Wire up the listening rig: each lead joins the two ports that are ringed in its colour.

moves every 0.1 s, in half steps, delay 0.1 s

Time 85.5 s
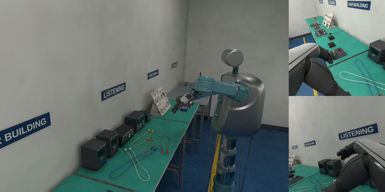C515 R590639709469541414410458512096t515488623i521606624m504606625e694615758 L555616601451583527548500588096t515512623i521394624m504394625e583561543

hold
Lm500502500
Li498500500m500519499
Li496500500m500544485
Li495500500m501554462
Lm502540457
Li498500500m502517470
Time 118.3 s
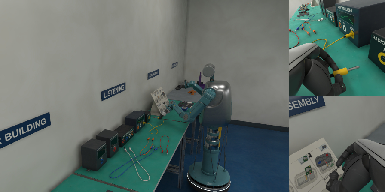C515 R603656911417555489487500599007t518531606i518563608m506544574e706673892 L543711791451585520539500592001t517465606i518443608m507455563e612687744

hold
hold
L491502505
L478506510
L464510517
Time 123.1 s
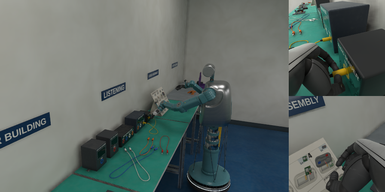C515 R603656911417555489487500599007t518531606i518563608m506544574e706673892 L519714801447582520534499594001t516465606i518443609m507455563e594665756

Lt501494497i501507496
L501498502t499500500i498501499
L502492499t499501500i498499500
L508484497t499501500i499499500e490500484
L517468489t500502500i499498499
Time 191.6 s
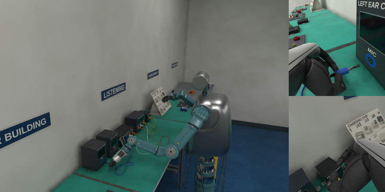C515 R547656775417555489487500599007t518531606i518563608m506544574e650673755 L444714578452585521539499592001t518464606i518441608m507455563e546681567

hold
hold
L493498505500498500500
L486496509501498502500
L479494514501498504500
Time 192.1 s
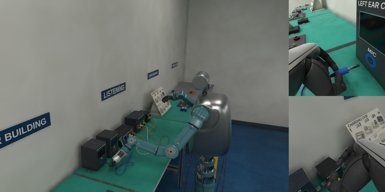C515 R547656774417555489487500599007t518531606i518563608m506544574e650673755 L443714578452585520538499593002t518465606i518441608m507455563e545680568

L478496515501496504500
L479498512
L482498509
L483500506
L487500505
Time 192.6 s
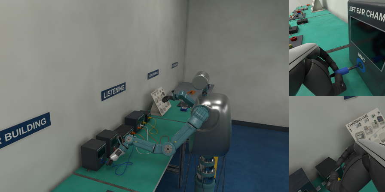C515 R547656775417555489487500599007t518531606i518563608m506544574e650673755 L438713581450584520536499593002t518465606i518441608m507455563e540678573

hold
hold
hold
L500500500
Lt500493497i501506497
L498502501t501490495i502509495
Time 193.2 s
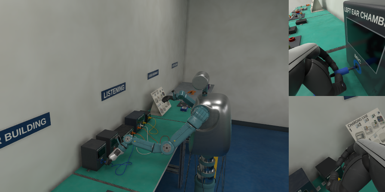C515 R547656775417555489487500599007t518531606i518563608m506544574e650673755 L436713581450584520536499593002t518465606i518441608m507455563e540677574

L498504501i502510495
L496502501
L492500503
L489500504
L488500507
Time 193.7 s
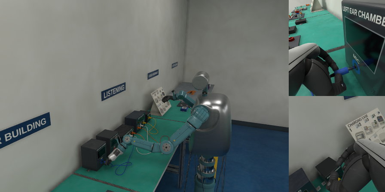C515 R547656774417555489487500599007t518531606i518563608m506544574e650673755 L435714582450584520536499593001t518465606i518441608m507455563e539677575

L482498509t502488494i502511494
L476500511t502486493i502513493
L477500513t502484491i503515491
L473500514t504482490i504516490
L471500513t505481488i504518488
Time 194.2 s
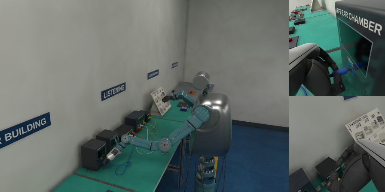C515 R547656774417554489487500599007t518531606i518563608m506544574e650673755 L432714583450584520536499593001t515464605i518441608m507455563e536674578

L472500512t506479487i505520486
L480500509
Lt505479488
hold
hold
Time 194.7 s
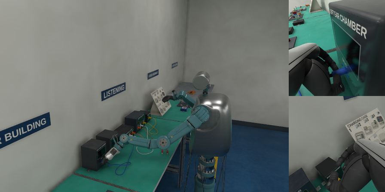C515 R547656774417554489487500599007t518531606i518563608m506544574e650673755 L429714584450584519536500593001t514464605i518441608m507455563e533671581

hold
L496500501t506482490i504518489
L508500497t505484492i503516491
L508500497t505486493i503514491
L506500500t504487493i503513492
Lt502491495i501510494
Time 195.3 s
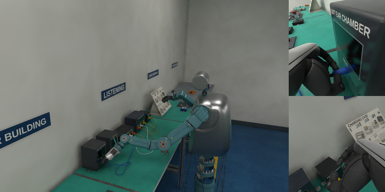C515 R546656775417555489487500599007t518531606i518563608m506544574e650673755 L430714584450584520536499593001t516464606i519441608m507455563e535673579

hold
Lt502490495i502511494
R510510498500492500500 Lt501495498i501506497
R528528496501478497500 Lt499500500i500501500
R552552492501460496500e585508465 L506494498t500501500i500499500
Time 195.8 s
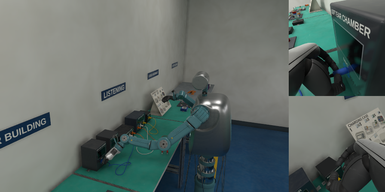C515 R548658774418555486483500599007t518531606i518563608m506544574e655673754 L430714584450584520536499593001t516464606i518441609m507455563e535673579

R572574487502444493500e604504452 L509484497t500502500i500498500
R584584486502434495500e608484457 L519466493500502500500t500503501i500498499
R587582488503432497500e587470470 L536444489501502502500t500503500i499497499m500500501e524516455
R584582486505432496500e555478480 L556428490502508506500t501502500i500498499m500501505
R583586483505432496500e522496485 L573416501507518512500m500501506
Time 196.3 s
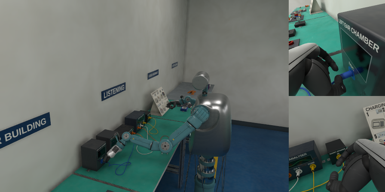C515 R566675770435559452441501580007t518531606i518563608m506544574e675670746 L435707583450584521537499593006t516467606i518438608m507455563e538676574

R584588480505428496500e501506496 L582410515511526517500t501501500m500500506
R585586477506428498500 L582404526511530519500m500500506
R575576479506434498500 L574400535514534521500m499500505
R559562481506446498500 L567398539516536522500
R539542486504462499500 L566396540516536522500m500500502e529494457
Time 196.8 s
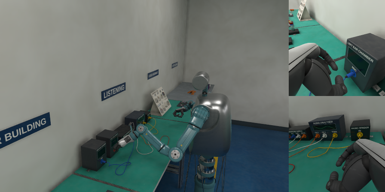C515 R591699764477563426404499529007t518531606i518563608m506544574e676671746 L456680589444572542559499581007t517469606i518437608m506456573e554681555

R519522493501480497500 L567398539518534519500e524490461
L564408534517532517500
R500500500 L551426528516526514500
L534452517510518509500
L516476509
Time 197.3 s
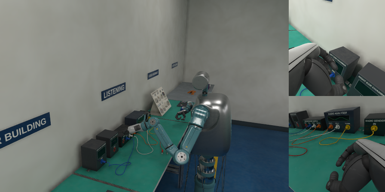C515 R595703763487564424401500516007t518531606i518563608m506544574e674670747 L471657598448556565578500562007t517469606i518437608m506456574e558680548

hold
hold
L500502500502500499500
hold
L500500500 B500504500
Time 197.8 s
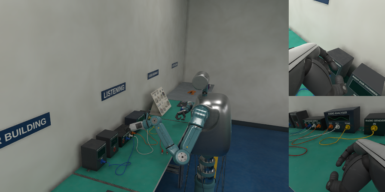C515 R595703763488564424401500516007t518531606i518563608m506544574e674670747 L472655599449555567580500561007t517469606i518437608m506456574e558680548

B500511500
B500521500
B500531500
B500539501
B500546501
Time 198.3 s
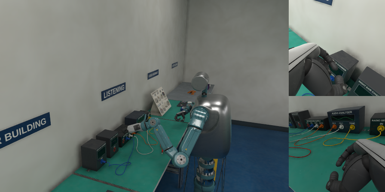C515 R591703754488564424401500516007t518531606i518563608m506544574e671670739 L468655590449555567580500561007t517469606i518437608m506456574e555680541

B500553501
B499559500
B499563500
L499500498 B500566501
B500568501
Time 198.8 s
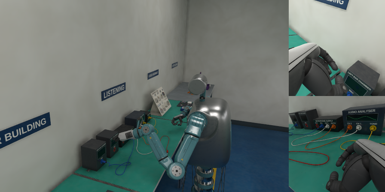C515 R577703721488564424401500516007t518531606i518563608m506544574e657670705 L455655556449555567579500561007t517469606i518437608m506456574e541680506

B500568501
B500568500
B500566500
B499563501
B499559501
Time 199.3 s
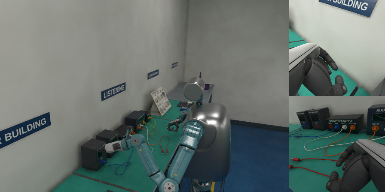C515 R563703687488564424401500516007t518531606i518563608m506544574e642670671 L441655522449555566579500561007t517469606i518437608m506456574e527680472

B500554500
B500548500
B500540501
B500532501
B500524500
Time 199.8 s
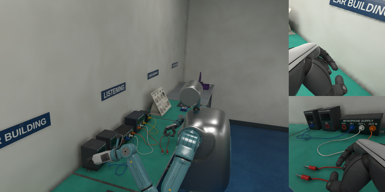C515 R553703663488564424401500516007t518531606i518563608m506544574e633670648 L432655498449554566579500561007t517469606i518437608m506456574e518680448

B500515500
hold
hold
hold
hold
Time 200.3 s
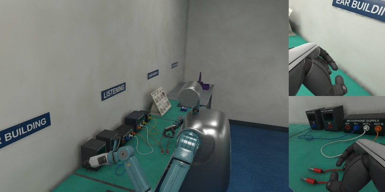C515 R552703661488564424401500516007t518531606i518563608m506544574e632670645 L431655495449555566579500561007t517469606i518437608m506456574e517680445

hold
hold
hold
R498510484506500500500
R494522466514500497500
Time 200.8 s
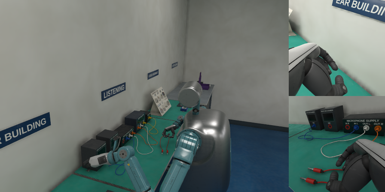C515 R552704659488565425401500515007t518531606i518563608m506544574e632670644 L431655495449555566579500561007t517469606i518437608m506456574e517680445

R494534453520500497500
R494540447522500496500
R493542443524502496500
R492542441524502496500
R493540445520500497500
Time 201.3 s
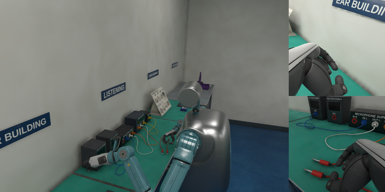C515 R550714646490579440401500516007t518531606i518563608m506544574e639673635 L431655495449555566579500561007t517469606i518437608m506456574e517680445

R494538453516500498500
R495534468510500499500
R498528482
R499522492
R499518498t500502500i500498500
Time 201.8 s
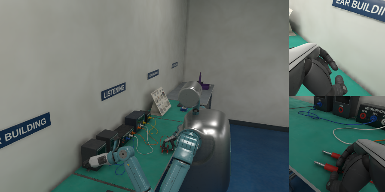C515 R549723639491584446401500516007t518531606i518563608m506544574e640675630 L431655495449555566579500561007t517469606i518437608m506456574e517680445

Rt499505500i500495500
R500506500
Ri500495500
R503504501t500500499i500498499
Rt500505497i501494497m500500498
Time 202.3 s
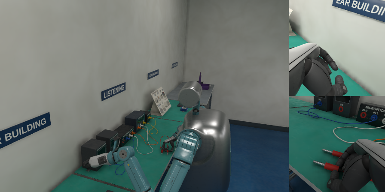C515 R549723639491584446401500516003t518534606i518560608m506543574e640676630 L431655495449555566579500561007t517469606i518437608m506456574e517680445

Rt501509495i502490495m500500497
Rt501511495i502489495m500500497
Ri502489495m500500497
Rm500500497
Rm500500497
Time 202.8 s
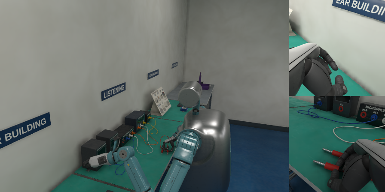C515 R549724639491584446401500516001t518535605i518558607m506544570e640676630 L431655495449555566579500561007t517469606i518437608m506456574e517680445

Rm500500497
hold
R502500499m500500497
R502494499
R495480498499504498500m500500497
R482466496499512496500t500507496i501492496m500501498
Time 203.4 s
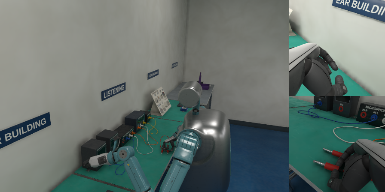C515 R549723639491584446401500516001t518535606i518558607m506544565e640676630 L431655495449555566579500561007t517469606i518437608m506456574e517680445

R462462490497524491500t500504498i501495498m500501498
R438468482492540484500m500501499
R422474477491552480500
R413478476490558478500t501506497i501493497e433550496
R412480474491560482500t501508497i501492496e415562481
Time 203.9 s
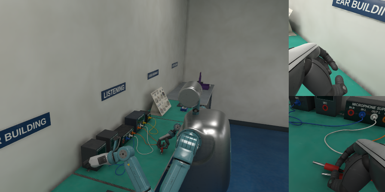C515 R535715634485583446412514545002t518535606i518558608m506545563e636678632 L431655495449555566579500561007t517469606i518437608m506456574e517680445

R410484474493562487500t501509496i502491495e405566466
R410488474497564492500t501510495i502490494e399566449
R410492473499564498500t501511494
R409494471502564499500
R406494469502564499500t501512494i502489494
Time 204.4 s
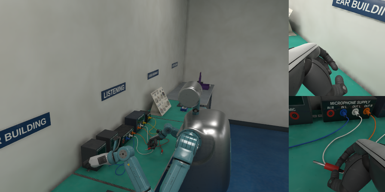C515 R508711627461582458456523587001t518535606i518558607m506545563e605696618 L431655495449555566579500561007t517469606i518437608m506456574e517680445

R406496469504562499500e382516448
R408498469510562499500e385496481
R413500469516562498500e382482491
R413500469523560498500e377476465
R413502469524556496500e374464449
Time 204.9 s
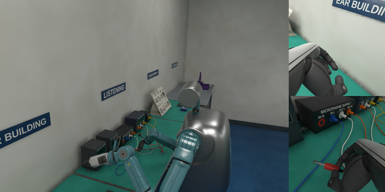C515 R484711620448585493509513599001t518535606i518558607m506545563e573695608 L431655495449555566579500561007t517469606i518437608m506456574e517680445

R413504471522552496500e372448456
R420506484518540498500e388440478
R431512503510524499500e413444501
R445516513504510499500e441454512
R459516517e461464516
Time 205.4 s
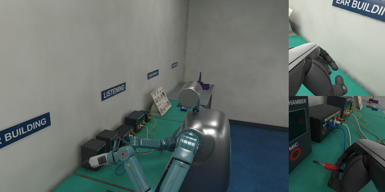C515 R464713618452585520538500592001t518535606i518558607m506545563e547682603 L430655495449555566579500561007t517469606i518437608m506456574e517680445

R476510511e477478514
R489504506
Rt501510495i502490495
Rt501506497i501493497
Rt501505498i501495498
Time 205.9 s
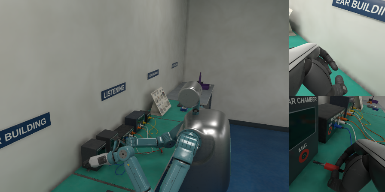C515 R461714620452586520538500593001t518535606i518558608m506545563e544679605 L431655495449555566579500561007t517469606i518437608m506456574e517680445

hold
R495500504501504502500i501494497
R487500507501506504500e485486501
R480500509502506506500e480478503
R477500512e480476503
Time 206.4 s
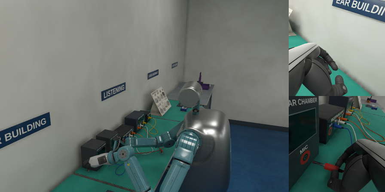C515 R459714621451584522541500591002t518535606i518558608m506545563e542676605 L431655495449555566579500561007t517469606i518437608m506456574e517680445

R480498509501502502500e481478500
R483498506e484480502
R485500505e486484503
R489500504e489486504
R494500502
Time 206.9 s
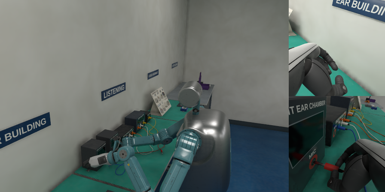C515 R454714623450584523542500591002t518535606i518558608m506545563e538671605 L431655495449555566579500561007t517469606i518437608m506456574e517680445

hold
R500500500
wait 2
R498498501t501508496i502492495
R496498501t501510495i502490494
R494498502e493490505
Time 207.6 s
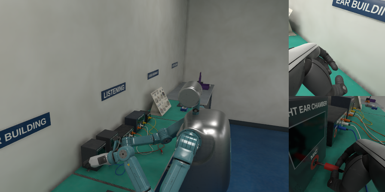C515 R454714623450584523542500591001t518535606i519558608m506545563e537671605 L431655495449555566579500561007t517469606i518437608m506456574e517680445

R494500502e490486508
R491500505e489484504
R487500505e487482498
R481500507t501512494i502489494e483478493
R475500509t503514494i503487493e480474490
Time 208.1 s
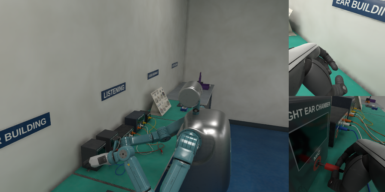C515 R452714624450584523542500591001t517535606i518558607m506545563e534667606 L431655495449554566579500561007t517469606i518437608m506456574e517680445

R474500509t503516492i503485491e478468485
R472498512t504517491i504483490e476464481
R469500513t504519489i504482488e474460475
R469498515t505521488i504480487e475460471
R476498511e481470477
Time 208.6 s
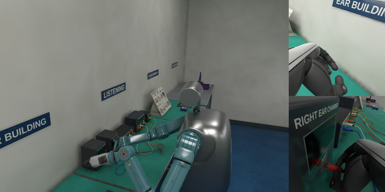C515 R447714626450584523542500591001t514536605i518558607m506545563e529659601 L431655495449554566579500561007t517469606i518437608m506456574e517680445

Re490482489
hold
hold
hold
R501498502t506518490i504482489
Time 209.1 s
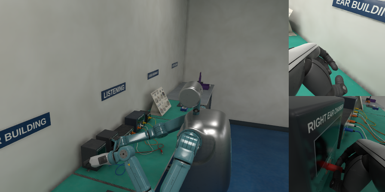C515 R446714626451584523543500590001t514536605i519558607m506545563e529658600 L431655495449554566579500561007t517469606i518437608m506456574e517680445

R512498498t505516492i503484491e517522536
R511500496t505514493i503486492e512514528
Rt504513493i503487492
Rt503513493i503488493
Rt502512493
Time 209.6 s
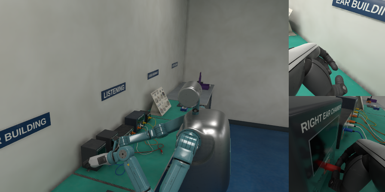C515 R447714626450584523542500591001t517535606i518558608m506545563e530661605 L430655495449555566579500561007t517469606i518437608m506456574e517680445

Rt502512494
Ri496488492
Rt499507497i495493496
R502498499t501500500i501500500
R506494498t501498500i505501500
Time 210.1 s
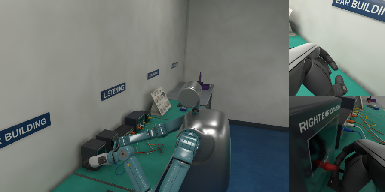C515 R448714625450584523542500591001t517535606i521558609m506545563e531661605 L430655495449555566579500561007t517469606i518437608m506456574e517680445

R508484497t501498500i503502500e504500522
R517468494500498500500t500498500i501502500e512504545
R533450491498496501500t500497500i499505500m500499503
R549448495492486501500t499498500i496504499m500499506
R555458506484470502500i495502499m500500506
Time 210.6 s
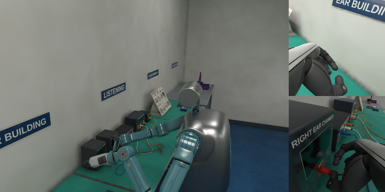C515 R452707624450584522540501591006t518532607i525561609m506545563e533662614 L430655495449555566579500561007t517469606i518437608m506456574e517680445

R557472518477456502500i496500499m500500506
R556478527473444501500m500500506
R556482531471438502500i498500500
R556482531470438504500
R555482529468438505500i499500500
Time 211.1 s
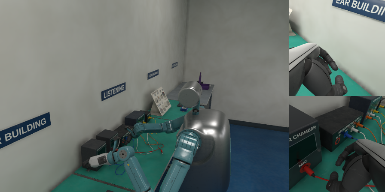C515 R467699627448583479496522597008t518531607i519563608m506544574e560667647 L431655495449554566579500561007t517469606i518437608m506456574e517680445

R555482529468438505500
R560484532472436504500
R572488536476434504500
R584492540480434505500
R598496544485434505500
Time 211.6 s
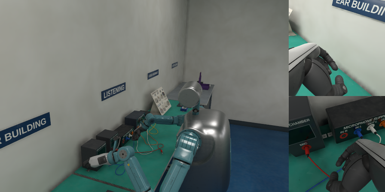C515 R485695633472571436445543572008t518531607i518563608m506544574e587658662 L431655495449554566579500561007t517469606i518437608m506456574e517680445

R606500547487432507500
R610502548491434510500
R610510546493440515500
R611528543497456527500
R608542540499472539500
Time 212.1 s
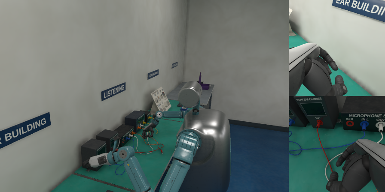C515 R514696644505564424413540528008t518531607i518563608m506544574e608648666 L431655495449554566579500561007t517469606i518437608m506456574e517680445

R599548535500484542500
R589550530500490542500
R575548526501494538500
R563540522502496531500e538514482
R543526512501496521500
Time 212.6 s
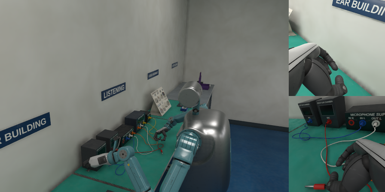C515 R537708653491565424402506517008t518531607i518563608m506544574e623641664 L431655495449554566579500561007t517469606i518437608m506456574e517680445

R523512505
hold
hold
hold
R496506489508496499500
